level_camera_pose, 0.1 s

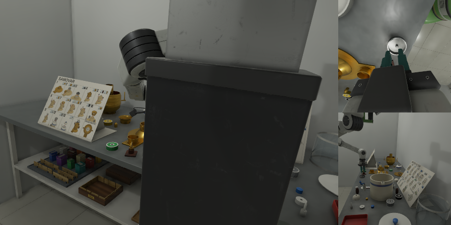R -42 393 823, 0 100 0, -3 0 -100, 21. Base. Camera 469, 2 28 96, 100 -9 0
R490598456500600500497500400021 B500500500

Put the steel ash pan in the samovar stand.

R490603455500600500484500401021
